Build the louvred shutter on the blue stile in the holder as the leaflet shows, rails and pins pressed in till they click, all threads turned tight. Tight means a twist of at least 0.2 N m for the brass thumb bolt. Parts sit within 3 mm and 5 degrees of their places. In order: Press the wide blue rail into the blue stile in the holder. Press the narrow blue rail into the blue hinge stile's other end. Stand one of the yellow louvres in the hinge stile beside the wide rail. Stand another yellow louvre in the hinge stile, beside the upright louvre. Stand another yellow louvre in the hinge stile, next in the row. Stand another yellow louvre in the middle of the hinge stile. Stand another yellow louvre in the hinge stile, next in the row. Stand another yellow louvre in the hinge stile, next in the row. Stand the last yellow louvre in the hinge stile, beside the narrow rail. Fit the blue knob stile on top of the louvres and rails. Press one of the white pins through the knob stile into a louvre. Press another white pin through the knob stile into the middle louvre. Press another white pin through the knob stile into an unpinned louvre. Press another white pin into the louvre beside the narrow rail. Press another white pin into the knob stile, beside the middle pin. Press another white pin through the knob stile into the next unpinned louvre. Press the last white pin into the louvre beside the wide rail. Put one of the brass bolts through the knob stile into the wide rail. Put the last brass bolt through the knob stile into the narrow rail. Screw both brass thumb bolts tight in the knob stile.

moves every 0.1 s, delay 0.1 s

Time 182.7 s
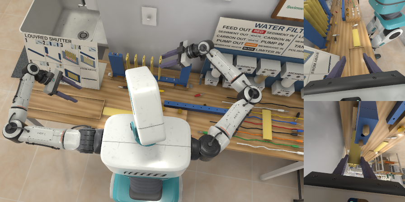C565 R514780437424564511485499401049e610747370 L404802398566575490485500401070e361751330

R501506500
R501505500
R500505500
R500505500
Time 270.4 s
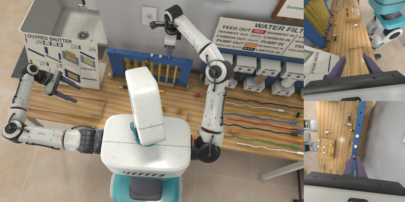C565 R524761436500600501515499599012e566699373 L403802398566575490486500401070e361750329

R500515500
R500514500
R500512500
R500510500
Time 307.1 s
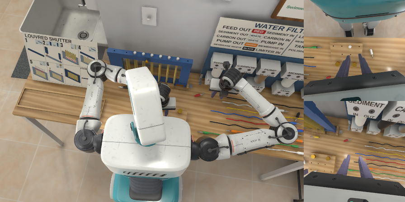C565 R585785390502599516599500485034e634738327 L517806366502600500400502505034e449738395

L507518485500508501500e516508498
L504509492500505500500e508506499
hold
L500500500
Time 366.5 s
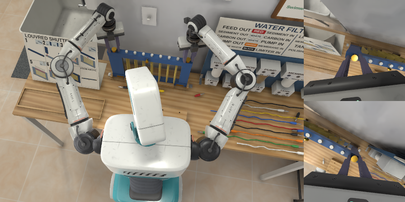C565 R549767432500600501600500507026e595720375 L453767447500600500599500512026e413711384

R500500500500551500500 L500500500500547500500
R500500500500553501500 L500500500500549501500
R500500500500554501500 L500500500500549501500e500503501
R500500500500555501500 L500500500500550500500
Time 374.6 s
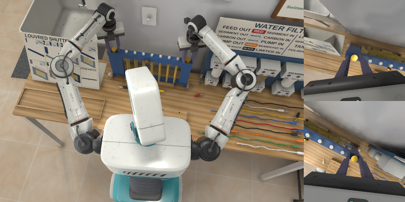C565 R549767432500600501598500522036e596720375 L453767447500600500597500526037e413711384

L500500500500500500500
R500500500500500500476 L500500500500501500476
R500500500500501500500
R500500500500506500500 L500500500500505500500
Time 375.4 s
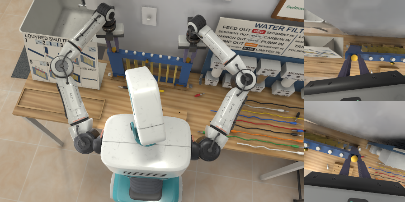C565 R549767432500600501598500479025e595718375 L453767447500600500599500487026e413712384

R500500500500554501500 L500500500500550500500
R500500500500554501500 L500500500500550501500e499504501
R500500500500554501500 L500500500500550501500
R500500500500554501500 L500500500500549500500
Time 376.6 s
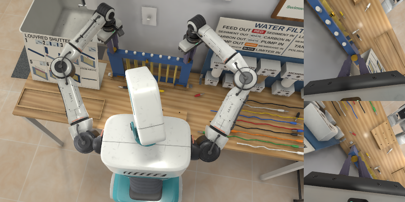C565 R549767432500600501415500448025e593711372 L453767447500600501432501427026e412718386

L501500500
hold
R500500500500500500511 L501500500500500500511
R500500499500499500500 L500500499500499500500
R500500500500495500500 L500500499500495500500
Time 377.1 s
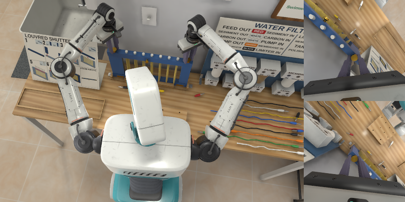C565 R549767432500600501413500451025e594711372 L453767447500600501429500429026e412718386

R500500500500477500500 L500500500500479500500
R500500500500458500500 L500500501500462500500e502496499
R501500500500449500500 L500500500500453500500
R501500500500446499500 L500499500500451500500
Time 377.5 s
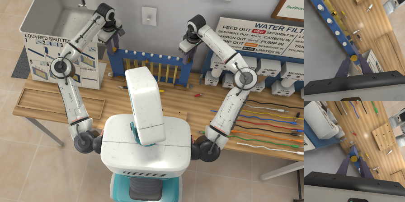C565 R549767432500600501449501414036e594713373 L453767447500600501471501404037e412717386

R500500500500446499500e501504502 L500499500500450500500e501495498
R499500500500446499500 L500500500500450500500
R500500500500446500500 L500500500500450500500e501495497
R500500500500446500500 L500501500500451499500
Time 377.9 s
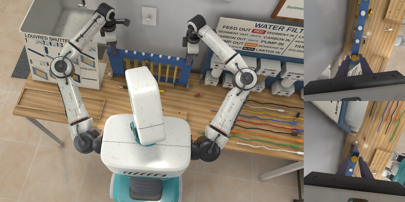C565 R549767432500600501528501404036e595716374 L453767447500600501544501410037e412715385

R500500500500446499500 L500500500500451500500
R500500499500446499500 L499500500500450500500e502494498
R500500500500446499500 L500500500500450500500
R500500500500446499500e499502502 L500499500500451499500
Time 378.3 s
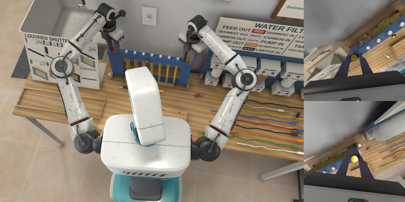C565 R549767432500600501584501446036e595719375 L453767447499600501590501456037e413713384

R500500500500446499500 L500499500500451499500
R500499500500449499500 L499500500500454500500e502494498
R500500500499468500500 L501500500500471500500
R500500500499489500500 L501500500
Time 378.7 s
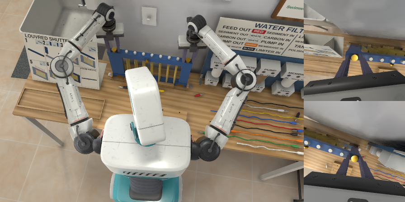C565 R549767432500600501598500518036e595720375 L453767447500600500597500522037e414711384

hold
L499500500500500500500
hold
R500500500501500500476 L500500500500500500476
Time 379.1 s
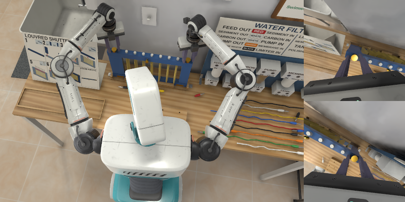C565 R549767432500600501598500522036e595720376 L453767447500600500597500526037e413711384

R500500500501501500500 L500500500500501500500
R500500500500505500500 L500500500500505500500
R500500500500523500500 L500500500500521500500
R500501500500542500500 L500500500500538500500
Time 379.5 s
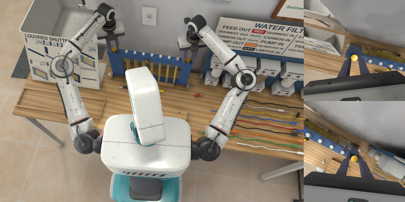C565 R549767432500600501600500498026e595720375 L453767447500600501600500505026e413712384

R500500500500551501500 L500500500500547500500e499504501
R500500500500553501500e499493497 L500500500500549500500
R500500500500554501500 L500500500500550500500
R500500500500555501500 L500500500500550500500
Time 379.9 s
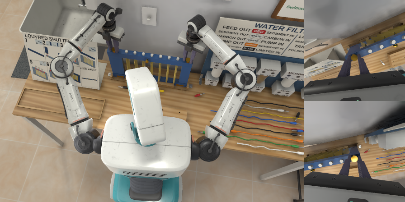C565 R549767431500600501575500434025e595717374 L453767447500600501583500444026e412714385

R500500500500554501500 L500500500500550501500e500503502
R500500500500552501500 L500500500500547501500
R500500500501539501500 L501500500500536500500
R500500500501526500500 L501500500500523500500
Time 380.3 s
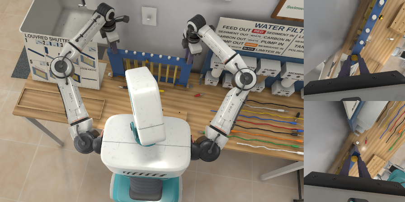C565 R548767431500600501513500401025e594715374 L453767447500600500530500405026e412716385

R500500500500519500500 L501500500500517500500
R500500500500518501500 L501500500500517500500
R500500500501518501500 L501500500500517500500e500498499
R500500500501520500500 L501500500500518500500
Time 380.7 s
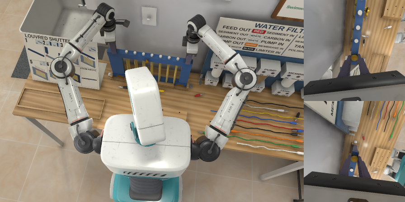C565 R548767432500600501484501401025e595715373 L453767447500600501504501400026e412716386

R500500500500532500500e499493496 L501500500500530500500
R500500500500546500500 L501500500500543500500
R500500500500553500500 L501500500500548500500
R500500500500551501500 L501500499500546500500e499502501
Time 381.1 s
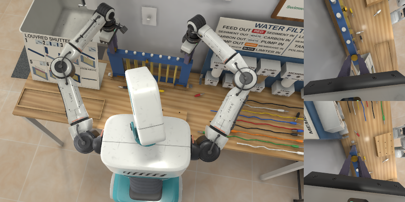C565 R549767432500600501430501429025e594712372 L453767447500600501450501413026e412718386

R500500500500532500500 L501500499500529500500
R500500500500511500500
hold
hold
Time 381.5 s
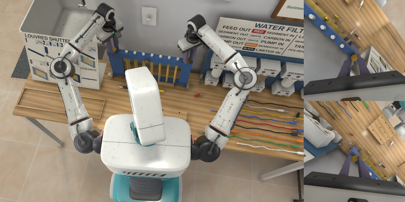C565 R549767432500600500413500451025e593711372 L453767447500600501430501429026e412718386

R500500500500499500511 L501500500500499500510
R500500500500494500500 L501500500500495500500
R500500500500477500500 L501500500500479500500
R501500500500459500500 L500500500500462500500
R501500500500449500500 L499500500500453500500e501495498
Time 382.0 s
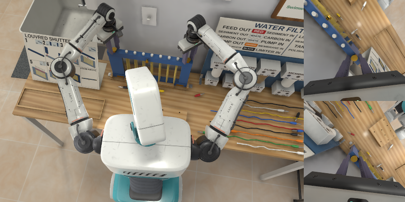C565 R549767432500600500427500432036e594713373 L453767447500600501446501416036e412718386

R500500500500446500500 L499500500500450500500
R500500499500446499500e501504501 L500500499500450499500
R500500500500446499500 L500500500500451499500
R500500500500446500500 L499500500500451500500e502495499
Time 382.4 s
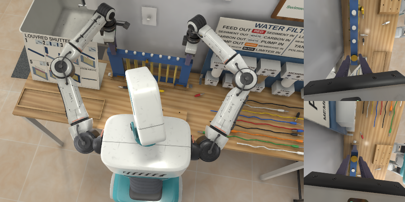C565 R549767431500600501498501400036e595715373 L453767447500600501517501402036e412716385

R500501500500446500500 L500500500499450500500
R500500500500446499500 L500500500500450500500e502494498
R499500500500445499500 L500500500500450500500
R500500500500445499500 L500500500500451500500
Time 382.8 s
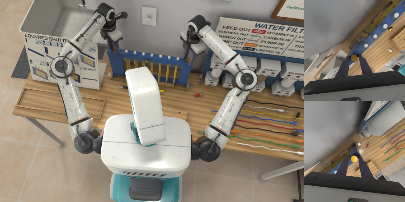C565 R549767432500600501571501430036e595718375 L453767447499600501580501440036e413714385

R501500500500446499500e500503501 L500500500500451499500e501495498
R500500500500446499500 L500500500500450499500
R499499500500450500500 L500499499500454500500
R500500500499469500500 L500500500500471500500
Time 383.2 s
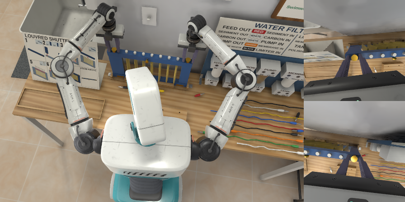C565 R549767431500600501600500504036e595720375 L453767447500600500600500509036e413712384

R501500500500489500500
L500500500
hold
R500500500500500499476 L500500500500500500477
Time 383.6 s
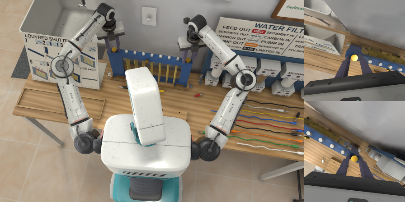C565 R549767431500600501597500522036e595720375 L453767447500600500597500526036e413712384

R500501500500501499500 L500500500500501500500
R500500500500506500500 L500500500500505500500
R500500500500523501500 L500500500500521500500e500499500
R500500500500542501500 L500500500500538500500
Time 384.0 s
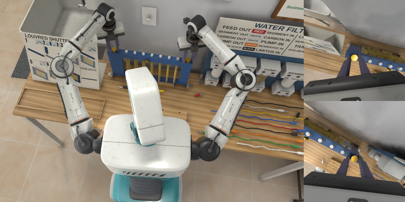C565 R549767431500600501599500514026e595720375 L453767447500600500598500519026e413712384

R500500500500551501500 L500500500500547500500
R500500500500553501500e499493497 L500500500500549500500e499504502
R500500500500554501500 L500500500500550500500
R500500500500555501500 L500500500500550501500
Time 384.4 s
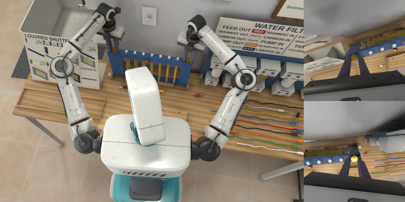C565 R549767431501600501582500442026e595717374 L453767447500600500588500452026e413714385

R500500500500554501500 L500500500500550501500e500503502
R500500500501554501500 L500500500500549500500
R500500500501554501500 L501500500500549500500
R500500500501554501500e500492496 L501500500500550500500e499503501
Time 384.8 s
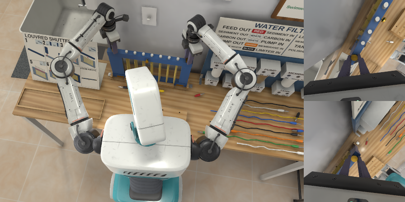C565 R548767431500600501514501401026e595715374 L453767447500600500531500405026e412716386

R500500500501554501500 L501500500500550500500
R500500500501555501500 L501500500500550500500
R501500500500555501500 L501500500500550500500e500503501
R500500500500550500500 L501500500500546500500
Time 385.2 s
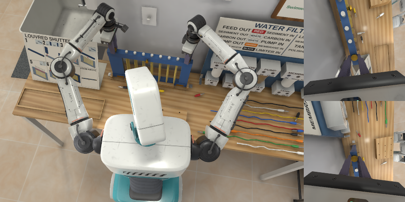C565 R549767432500600501437501422026e594712372 L453767447500600501458500409026e412717386

R500500500500531500500 L501500499500529500500
R500500500500511500500
R500500500500502500500
hold
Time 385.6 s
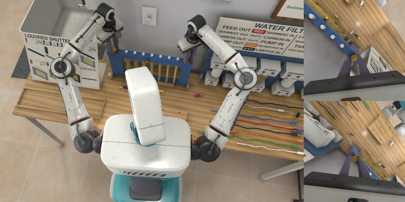C565 R549767432500600501413501451026e594712372 L453767447500600501430501429026e412718386

R500500500500500500510 L501500499500500500510
R500500500500499500500
R500500500500495500500 L501500500500495500500
R500500500500478500500e500500500 L501500500500476500500
R501500500500461500500 L500500500500456500500
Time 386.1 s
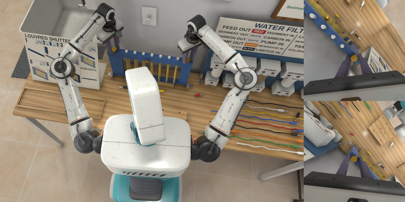C565 R549767432500600501421501439036e594712372 L453767447500600501441501419036e412718386

R500500500500452500500 L500500500500446499500e501494498
R500500500500450499500 L500500500500444499500
R500500500500449499500 L499500500500444500500
R500500500500449499500 L499500500499444500500e502495499
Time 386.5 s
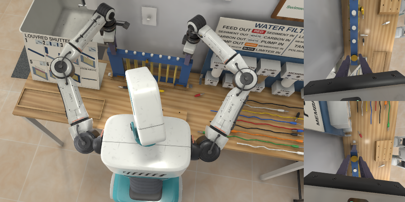C565 R549767432500600501492501400036e594715373 L453767447500600501530501405036e412716385

R500500500500449500500 L500500500500443500500
R500500500500449500500 L500500500500443500500
R500500500500449499500 L500500499500444499500e501494497
R500500500500449499500e499502501 L500500500500444499500
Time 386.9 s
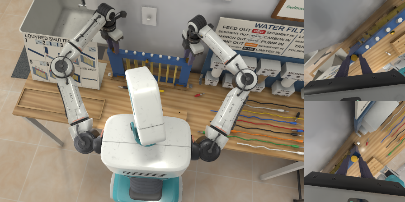C565 R549767432500600501564501423036e595717374 L453767447500600501591500460036e413714385

R500500500500449499500 L500499500500443500500
R500500500500449499500 L500500500500443500500
R500501500499449499500 L500500500500444500500e502494498
R500500500499449499500 L500500500500444499500
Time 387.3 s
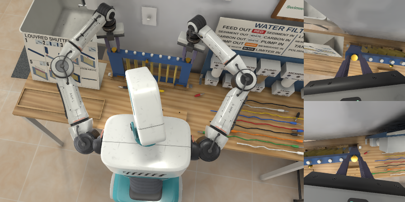C565 R549767432500600501599500489036e595719375 L453767447500600500591500542036e414711384

R500499500500449500500 L501499500500444499500e502493497
R500500500500453500500 L500500500500447500500
R500501500500471500500 L500500500500467500500
R500500500500490500500 L500500500500488500500
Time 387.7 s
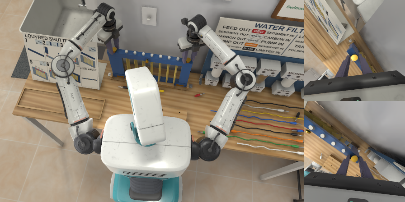C565 R549767432500600500591500541036e595721376 L453767447500600500551500586036e414709383

hold
L500500500
R500500500500500500477 L500500500500501500476
R500500500500501500500 L500500500500502500500
R500500500500505500500 L500500500500505500500
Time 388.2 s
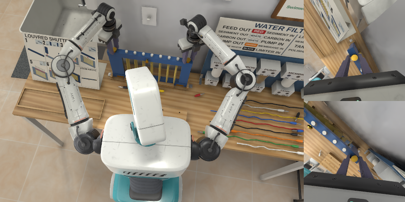C565 R549767431500600501591500542036e595721376 L453767447500600500550500586030e414709383

R500500500500523500500 L500500500500521500500
R500500500500542500500 L500500500500538500500e498503501
R500500500500551500500 L500500500500547500500
R500500500500553500500e499492497 L500500499500550500500e498504501
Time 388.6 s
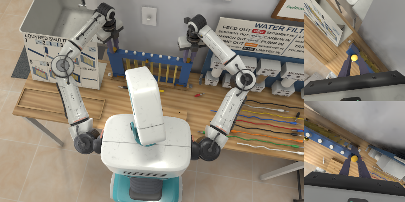C565 R549767432500600501600500500026e595720375 L453767447500600500579500562025e414711383

R500500500500554500500 L500501499500551500500
R500500500500554500500 L500501500500551500500
R500500500500554500500 L500501500500551501500e500504502
R500500500501555501500 L500500500500551501500
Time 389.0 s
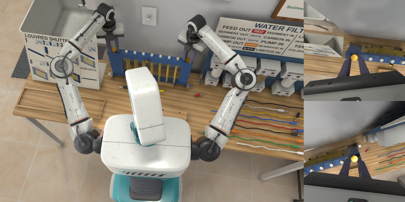C565 R549767432500600500569500428026e595717374 L453767447500600500600500492026e413713384

R500500500501555501500 L500500500500551500500
R500500500500554501500e500492497 L500500500500551500500e499504502
R500500501500554501500 L500500500500551500500
R501500500501555500500 L500500500500550500500
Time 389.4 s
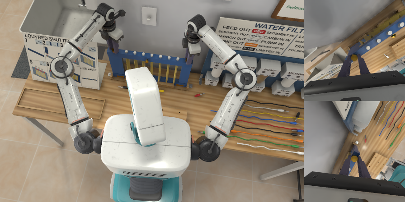C565 R549767432500600500495500400026e594714373 L453767447500600500567500426026e412715385

R500500500500555500500 L501501500500551500500e500503502
R500500500500552501500 L501501500500548501500
R500500500501533501500 L500500500500530500500
R501500500500512500500
